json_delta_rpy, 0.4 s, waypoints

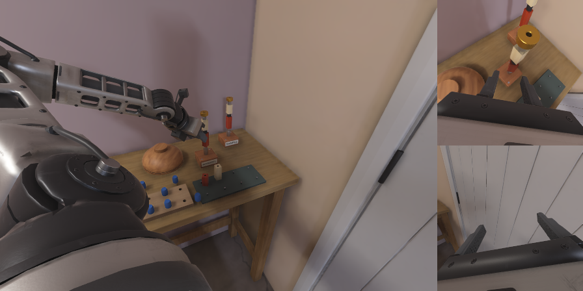R 338 -378 381, 92 35 -18, 39 -81 43, 110. L 349 571 135, 58 29 -76, 45 -90 0, 46. Base. Head 55 33. Camera 90 72 465, 48 69 -55, 82 -57 0

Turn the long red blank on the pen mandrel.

{"right": {"position": {"x": 0.4, "y": 0.5, "z": 0.0}}, "left": {"position": {"x": 35.2, "y": 15.3, "z": -27.6}, "rotation": {"roll": 0.4, "pitch": -1.0, "yaw": 0.0}}, "base": {"forward": -0.2, "left": 0.0, "turn_left": 0.0}}
